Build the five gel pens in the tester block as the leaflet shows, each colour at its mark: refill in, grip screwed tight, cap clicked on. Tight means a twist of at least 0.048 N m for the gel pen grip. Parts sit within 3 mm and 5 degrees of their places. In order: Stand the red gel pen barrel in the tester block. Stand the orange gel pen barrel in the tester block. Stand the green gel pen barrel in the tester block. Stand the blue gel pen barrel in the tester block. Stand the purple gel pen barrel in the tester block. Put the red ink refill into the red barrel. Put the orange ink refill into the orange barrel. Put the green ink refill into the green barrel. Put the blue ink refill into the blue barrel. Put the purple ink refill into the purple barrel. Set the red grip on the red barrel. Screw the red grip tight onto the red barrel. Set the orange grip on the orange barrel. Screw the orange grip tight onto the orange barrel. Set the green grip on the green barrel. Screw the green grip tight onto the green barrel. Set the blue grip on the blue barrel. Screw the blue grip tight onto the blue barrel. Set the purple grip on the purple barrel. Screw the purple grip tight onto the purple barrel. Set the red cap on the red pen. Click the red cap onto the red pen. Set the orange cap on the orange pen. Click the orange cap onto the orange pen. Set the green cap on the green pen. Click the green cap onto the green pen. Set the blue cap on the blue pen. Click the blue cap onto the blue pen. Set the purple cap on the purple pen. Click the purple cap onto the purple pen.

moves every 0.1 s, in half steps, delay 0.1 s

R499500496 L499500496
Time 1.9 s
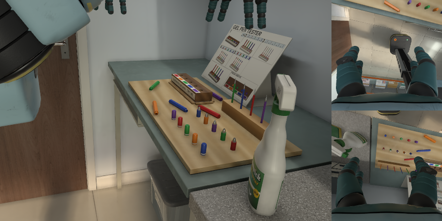C523 R541515417500600500451500587112t519434631i519566631m481566631r481434631e511474347 L462515468500600500549500413112t519566631i519434631m481434631r481566631e385466469

R486510494500506500500 L487534506500498503500
R468528494500516500500 L468590521500496506500
R449542495500524500500 L450640531498496507500
R438552494500528500500 L440666535500494508500
R435554494500530500500 L437678532498494510500
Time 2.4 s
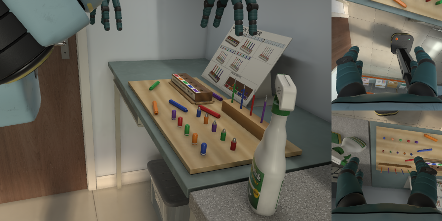C523 R536519416500600500458500591112t519434631i519566631m481566631r481434631e512473344 L457530472497600499551500414112t519566631i519434631m481434631r481566631e382472472

R435554491501530501500e504490478 L436680528499494511500
R437554490501530501500 L434682522499494511500e479570519
R438556488501530501500 L433680518499494511500e488554514
R438556491501530501500 L431682514499494511500e499548514
R437556493500530503500 L429682511499494511500
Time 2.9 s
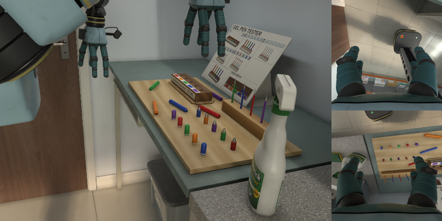C523 R523531415501600500479500598112t519434631i519566631m481566631r481434631e513471339 L444567478490599496555503417112t519566631i519434631m481434631r481566631e376489478

R437554493500532503500 L426682505501494513500
R437554493499532501500 L424682499501494513500
R437554493500530500500 L423680492501492513500
R437554493500530500500 L420680483501492513500
R435556491501530501500 L418678475501490513500
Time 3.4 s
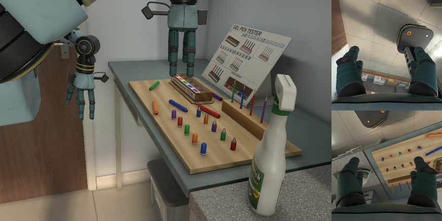C523 R510542415501600500501500600112t519434631i519566631m481566631r481434631e513470340 L429604479481598494559506419112t519566631i519434631m481434631r481566631e375506480

R435556491501530501500e486496521 L418676466501492513500
R438556491501530501500e482496525 L419674455499492514500
R437554493500530500500e480496529 L416672443499492514500
R451544493500524500500e485498525 L416666433501492516500
R468526494 L413662422501490516500
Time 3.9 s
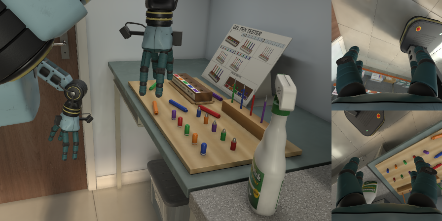C523 R498554414501600500522500598112t519434631i519566631m481566631r481434631e510469343 L413640471472595490563511423112t519566631i519434631m481434631r481566631e371535472

R485512495501506501500 L415654409501490516500
R496502496 L416646398501490516500
L417636387501492516500
L416628377499492514500
L416618365498492515500
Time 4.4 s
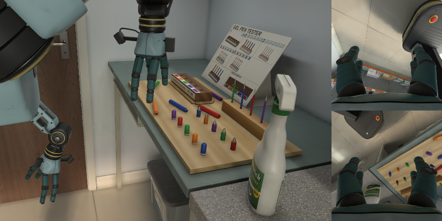C523 R495556413500600500526500596112t519434631i519566631m481566631r481434631e509469345 L396671452462591487567517428112t519566631i519434631m481434631r481566631e373556457

L418608356498492515500
L424594350499492514500
L430582351499492514500
L447558378501494510500
L467532425
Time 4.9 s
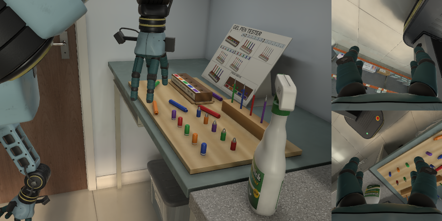C523 R495556413500600500526500596112t519434631i519566631m481566631r481434631e509469345 L380692423453587482569523432112t519566631i519434631m481434631r481566631e381570437

hold
hold
hold
hold
hold
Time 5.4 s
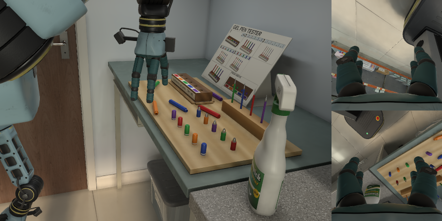C523 R495556413500600500526500596112t519434631i519566631m481566631r481434631e509469345 L377694416452586482569525432112t519566631i519434631m481434631r481566631e385573430

hold
R499498496
R497498494
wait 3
R500498497 L501498499
R500490497e499492501 L501490499e499492496
R500474497e499476501 L500474497e499476496
R497456497e499458501 L499456499e497458497
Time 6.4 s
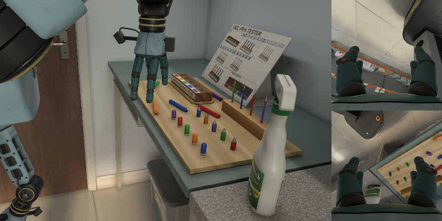C523 R495556413500600500526500596112t519434631i519566631m481566631r481434631e509468345 L377694416452586482569525432112t519566631i519434631m481434631r481566631e385573430

R497440497e499446499 L499440499e491444505
R497430497e500442497 L499432499e485438511
R500434497e499442499 L499436499e490440507
R500440497e500444500 L499440499e496442504
R500442497e500444500 L500442497e500444500
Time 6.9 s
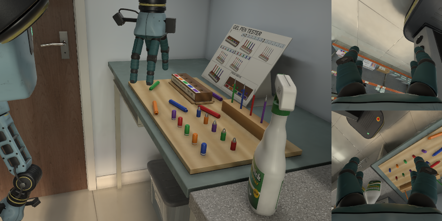C523 R495544413500600500526500596112t519434631i519566631m481566631r481434631e509458344 L377683416452586483569525432112t519566631i519434631m481434631r481566631e382562431

R500442497e500444500 L500442497e500444500
R500446497e500446503 L500446497e503446497
R499456496e500450506 L499456499e516452491
R499472496e500464506 L499472499e519468488
L500486500e515484492
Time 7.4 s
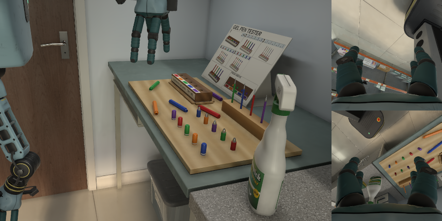C523 R495533413500600500526500596112t519434631i519566631m481566631r481434631e509447345 L377672416452586482569525432112t519566631i519434631m481434631r481566631e383551431

hold
hold
hold
R497498497
hold
B500501500
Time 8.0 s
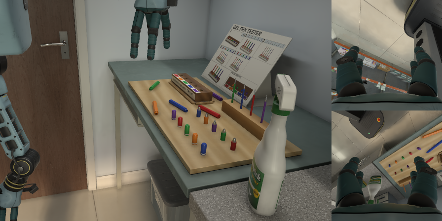C523 R495532413500600500526500596112t519434631i519566631m481566631r481434631e509444345 L377670417452586482569525432112t519566631i519434631m481434631r481566631e385549430

B502505499
B504510498
B506516497
B508522496
B510528495
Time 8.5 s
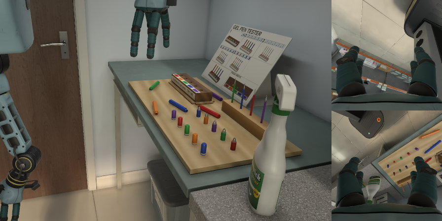C523 R495532417500600501527500596112t519434631i519566631m481566631r481434631e508444349 L377670422452586483569525432112t519566631i519434631m481434631r481566631e384549434

B512532494
B514537494
B516542493
B517546492
B519550491
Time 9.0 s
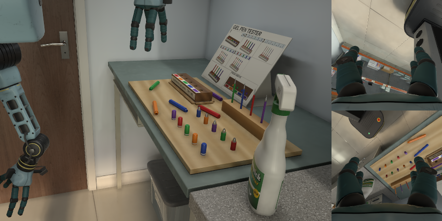C523 R493532437500600500529500596112t519434631i519566631m481566631r481434631e505444366 L375670444451586484567525430112t519566631i519434631m481434631r481566631e383549455

B520553490
B521556490
B522559490
B523561489
B523563488
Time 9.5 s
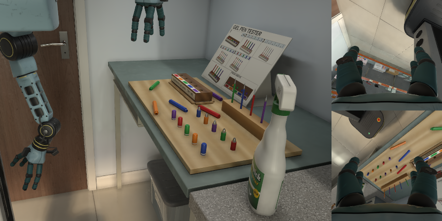C523 R491532466500600500533500594112t519434631i519566631m481566631r481434631e500444394 L374670478451586486564525428112t519566631i519434631m481434631r481566631e382549487

B524564488
B524564489
B524564489
B524563489
B524562489
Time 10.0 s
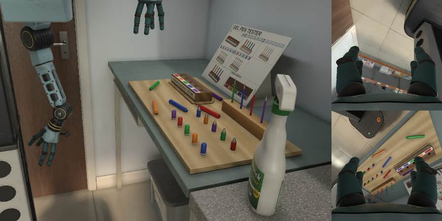C523 R490532500500600500537500593112t519434631i519566631m481566631r481434631e496444427 L373670516450586488561525425112t519566631i519434631m481434631r481566631e382549525

B523560489
B522558489
B521556490
B520553491
B518549491
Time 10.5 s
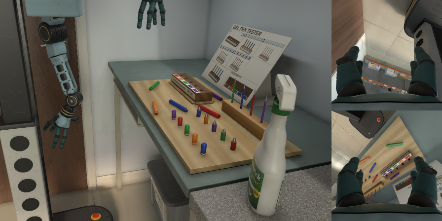C523 R491532531500600500541500591112t519434631i519566631m481566631r481434631e494444458 L375670552450586490558525422112t519566631i519434631m481434631r481566631e384549561

B517545492
B515541493
B513537493
B511532494
L499498496500500500500 B510526495
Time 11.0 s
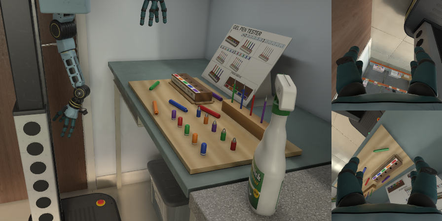C523 R492532552500600500543500590112t519434631i519566631m481566631r481434631e493444481 L377670577450586491556525421112t519566631i519434631m481434631r481566631e386549587

B508520496
L500498497 B506515497
B503509499
hold
hold
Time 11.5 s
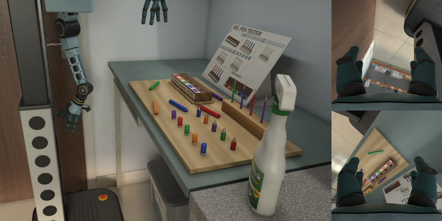C523 R493532561500600500544500590112t519434631i519566631m481566631r481434631e493444491 L378670586449586491555525420112t519566631i519434631m481434631r481566631e387549598

hold
hold
hold
hold
L499500499
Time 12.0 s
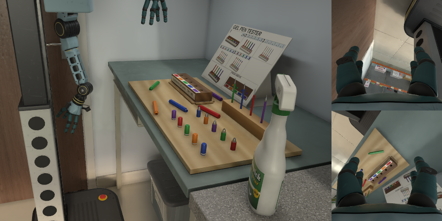C523 R492532560500600500544500590112t519434631i519566631m481566631r481434631e493444491 L378670586449586492555525420112t519566631i519434631m481434631r481566631e387549598

hold
hold
hold
hold
hold
R497500497
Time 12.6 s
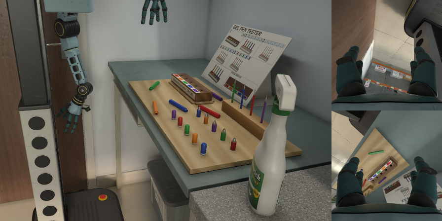C523 R492532560500600500544500590112t519434631i519566631m481566631r481434631e493444491 L377670586449586492555525420112t519566631i519434631m481434631r481566631e387549598

R489502494500500503500e509510495
R478508488498500507500e523526487
R464514481498498513500e541550477
R456518475499500517500e556574466
R456518469502502520500e565600452
R465518461503508519500e565624438
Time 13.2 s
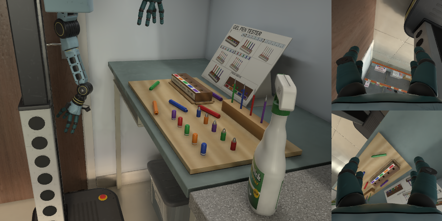C523 R486534558493600499544504590112t519434631i519566631m481566631r481434631e501455486 L377670586449586492555525420112t519566631i519434631m481434631r481566631e387549598

R483516454505518517500e558642426
R506518446507530510500e544658414
R530522435505542506500e525666402 Le497502503
R552530421503552497500e504666397
R568538406499562493500e483652394
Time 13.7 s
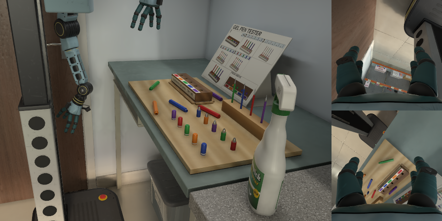C523 R486538548484599505558505581112t519434631i519566631m481566631r481434631e509485468 L377670586449586492555525420112t519566631i519434631m481434631r481566631e387549598

R573544393492566488500e467630395
R572544386487566485500e458606403
R564542389485562484500e453582416
R550534401484552485500e458560433
R535524422486540488500e467540452
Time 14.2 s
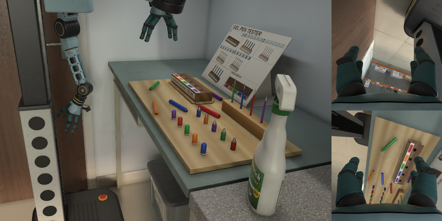C523 R499545530494600506585502552112t519434631i519566631m481566631r481434631e504504451 L378670586449586492555525420112t519566631i519434631m481434631r481566631e387549598

R520514450489524491500e480524472
hold
hold
hold
hold
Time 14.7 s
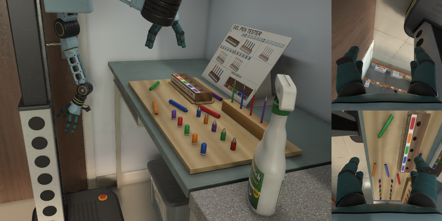C523 R504549519500600500593500536112t519434631i519566631m481566631r481434631e499510445 L378670586449586492555525420112t519566631i519434631m481434631r481566631e387549598

hold
hold
R497500500
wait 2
R515510478500478500500
R535522452500454500500
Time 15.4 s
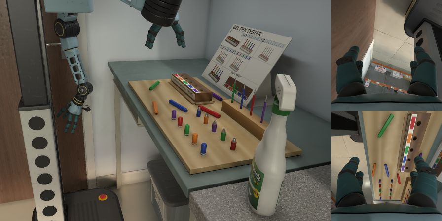C523 R504549519500600500593500537112t519434631i519566631m481566631r481434631e499510445 L378670586449586492555525420112t519566631i519434631m481434631r481566631e387549598

R558540418500420500500
R578554392500396500500
R590566376500378500500
R596572367500368500500
R596578367500364497500
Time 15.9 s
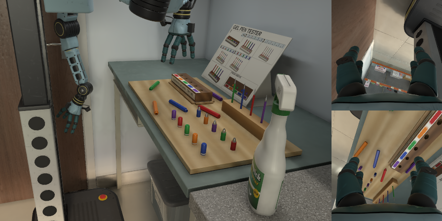C523 R518559501499600500554500584112t519434631i519566631m481566631r481434631e493506431 L378670586449586492555525420112t519566631i519434631m481434631r481566631e387549598

R596584370500364497500
R588592377500366497500
R579598391500374497500
R556594419500400497500
R534580451499428496500
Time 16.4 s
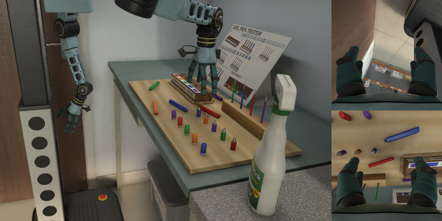C523 R537577477499600501465499594112t519434631i519566631m481566631r481434631e486503423 L378670586449586492555525420112t519566631i519434631m481434631r481566631e387549598

R514554477497460497500
hold
R499510501
hold
hold
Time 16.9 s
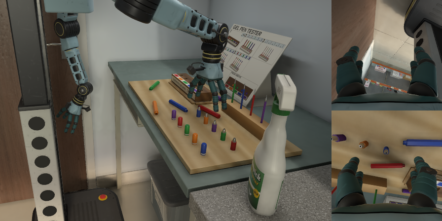C523 R540586472500600500444500583112t519434631i519566631m481566631r481434631e486506424 L378670586449586492555525420112t519566631i519434631m481434631r481566631e387549598

hold
hold
hold
R497498503
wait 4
R499520499500498500500e504500504
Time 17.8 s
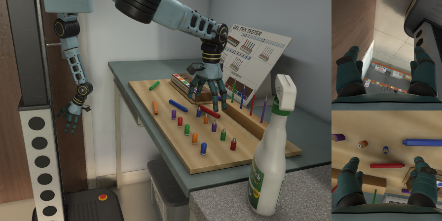C523 R540586473500600500444500583112t519434631i519566631m481566631r481434631e487506424 L378670586449586492555525420112t519566631i519434631m481434631r481566631e387549598

R499540499
R499550499
R499546499501498499500
R497532500
hold
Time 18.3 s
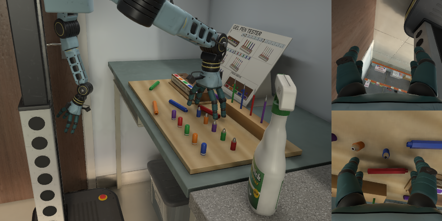C523 R540594472499600500443500582112t519434631i519566631m481566631r481434631e488508426 L378670586449586492555525420112t519566631i519434631m481434631r481566631e387549598

hold
Rt500506500i500494500m500494500r500506500
Rt500507501i500495501m500495501r500505501
Rt500505501i500492502m500492502r500508502
Rt500504500i500496500m500496500r500504500
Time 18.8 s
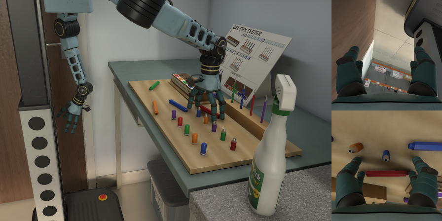C523 R540595472500600500443500582105t519440632i519561632m481562632r481438632e487509426 L378670586449586492555525420112t519566631i519434631m481434631r481566631e387549598

Rt500503499
Rm500503499r500497499
Rt500503499i500498499
Rt500502500i500497500
Ri500499501m500496501r500504501
Rt500505501i500493501m500489502r500511502
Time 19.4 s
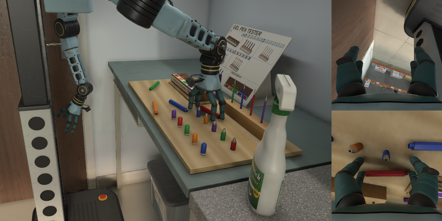C523 R540595472500600500443500582095t519445631i519556632m481562631r481438631e487509426 L378670586449586492555525420112t519566631i519434631m481434631r481566631e387549598

Rt500501500i500499499m500496499r500504499
Ri500502499m500502499r500498499
Rt500502500i500499500m500496501r500504501
Rt500506501i500493502m500490503r500510503
Rt500506501
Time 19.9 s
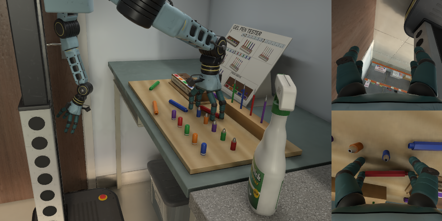C523 R540595472500600500443500582091t519447631i519555632m481559631r481441631e487509426 L378670586449586492555525420112t519566631i519434631m481434631r481566631e387549598

Rt500496499i500502499m500496499r500503499
Rt500494499r500504499
Rm500495499
Rm500494500r500506500
Rr500506500
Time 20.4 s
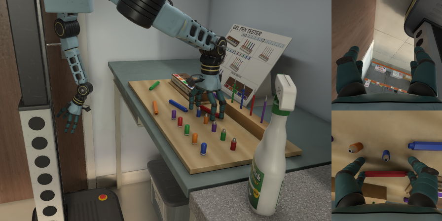C523 R540595472500600500443500582091t519446631i519554632m481558630r481442630e487509426 L378670586449586492555525420112t519566631i519434631m481434631r481566631e387549598

Rm500493501r500507501
R499496501
R500490500m500492501r500508501
R500482500m500491502
R497474500r500509502
R487462509m500490502r500510502
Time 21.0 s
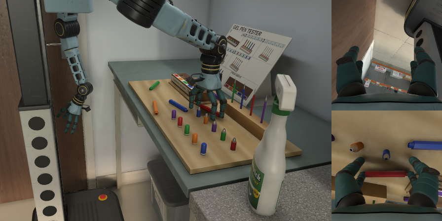C523 R541594472500600500443500582092t519446631i519554631m481558630r481442630e487508426 L378670586449586492555525420112t519566631i519434631m481434631r481566631e387549598

R470450527
R441446556500510500500m500489502r500511502
R408452589499528501500
R382464614499554501500m500488503r500512503
R368478628500582500500
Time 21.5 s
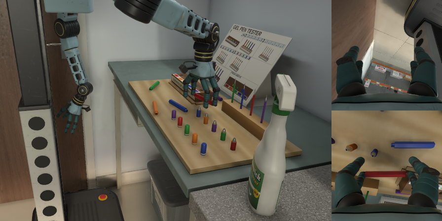C523 R533585480500600500447500585092t519446631i519554631m481557630r481443630e486506424 L378670586449586492555525420112t519566631i519434631m481434631r481566631e387549598

R363494632501604501500m500487503r500513503
R363508632501616501500m500486502
R376526620501614501500r500514502e511570569
R399546597501600501500m500485502
R429556567503576500500r500515502
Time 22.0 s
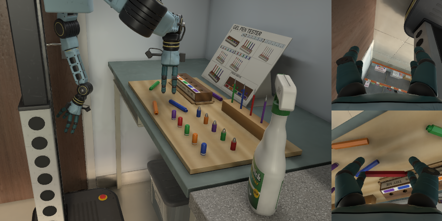C523 R507585505500600499512501599093t519446631i519555631m481557631r481443631e489516433 L378670586449586492555525420112t519566631i519434631m481434631r481566631e387549598

R459558535503546500500m500484502
R481546515t500488500i500512500m500497504r500503504
Rm500498504r500501504
Rm500500504r500500504
Rm500501502r500499502
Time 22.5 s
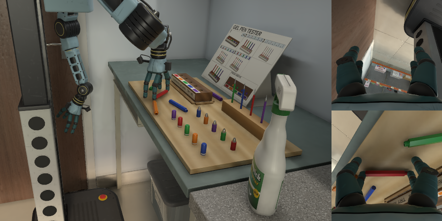C523 R498595514500600500545500590110t519436631i519563632m481558633r481442633e487524440 L378670586449586492555525420112t519566631i519434631m481434631r481566631e388549598

R497502500500500500500m500502501r500499501
Rm500502500r500498500
Rm500503499r500497499
R499500499m500503498r500497498
Rm500504498r500496498
Rm500503498r500497498
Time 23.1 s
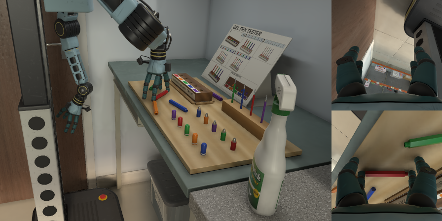C523 R498595514500600500545500589112t519434631i519567631m481562634r481437634e487525440 L378670586449586492555525420112t519566631i519434631m481434631r481566631e388549598

Rm500503498
hold
R497490500m500501499r500499499
R497476500
R517454501500490500500
R552432504500474500500
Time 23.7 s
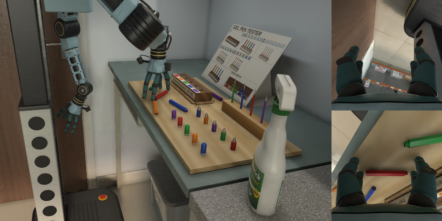C523 R498594514500600500545500589112t519434631i519567631m481566631r481434631e487524440 L378670586449586492555525420112t519566631i519434631m481434631r481566631e388549598

R599426508500454500500
R644436513500440500500
R675454517500432500500
R690470520500428500500
R694484518501428499500
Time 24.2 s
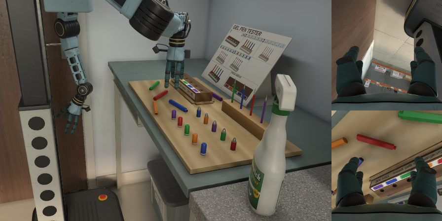C523 R518582516499600500516500599112t519434631i519567631m481566631r481434631e494518444 L378670586449586492555525420112t519566631i519434631m481434631r481566631e388549598

R694496518500428497500
R669512514500436497500
R625530511502450496500
R576534504500468494500
R537524502
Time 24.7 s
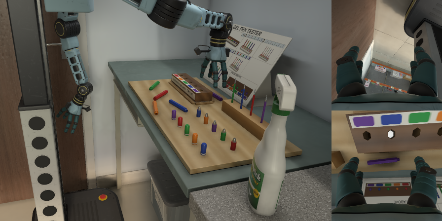C523 R555582520497600500469499595112t519434631i519567631m481566631r481434631e503513466 L378670586449586492555525420112t519566631i519434631m481434631r481566631e387549598

hold
R503504497499498496500
hold
hold
R499524499
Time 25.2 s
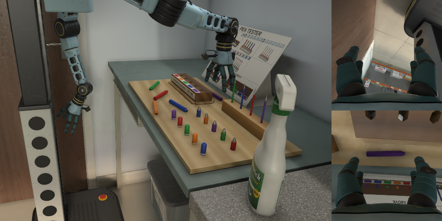C523 R560585520500600500462500593112t519434631i519567631m481566631r481434631e503513471 L377670586449586492555525420112t519566631i519434631m481434631r481566631e387549598

R499544496
R499556496
R499552496
R499534499
hold
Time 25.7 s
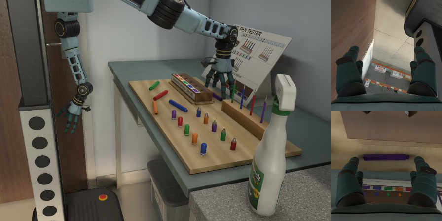C523 R560593519500600500462500593112t519434631i519567631m481566631r481434631e502515475 L378670586449586492555525420112t519566631i519434631m481434631r481566631e387549598

R497506500
Rt500506500i500494500m500494500r500506500
Rt500507501i500495501m500495501r500505501
Rt500505501i500492502m500492502r500508502
Rt500504500i500496500m500496500r500504500
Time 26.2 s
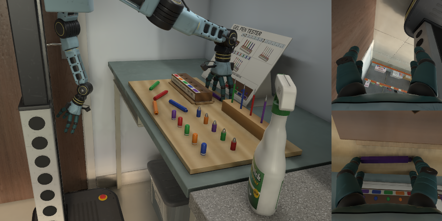C523 R560596519500600500462500593108t519439631i519563632m481562631r481438631e501516476 L378670586449586492555525420112t519566631i519434631m481434631r481566631e387549598

Ri500497499
Rt500503499m500498499r500502499
Rt500498499i500503499m500497499r500503499
Rt500499500i500500501m500499500r500501500
Rt500504501i500493502m500496501r500504501
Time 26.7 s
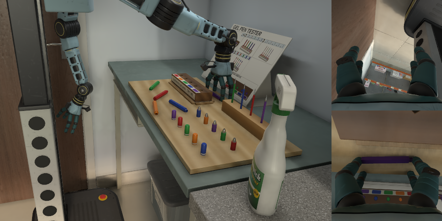C523 R560596519500600500462500593102t519442631i519560631m481557631r481443631e501516476 L378670586449586492555525420112t519566631i519434631m481434631r481566631e387549598

Rt500510502i500485503m500490502r500510502
hold
hold
Rm500497500r500503500
Rt500507501m500499500r500501500
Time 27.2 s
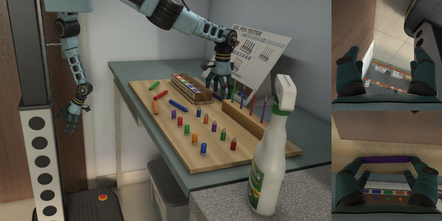C523 R560595520500600500462500593099t519443632i519558632m481550633r481451633e501516476 L377670586449586492555525420112t519566631i519434631m481434631r481566631e387549598

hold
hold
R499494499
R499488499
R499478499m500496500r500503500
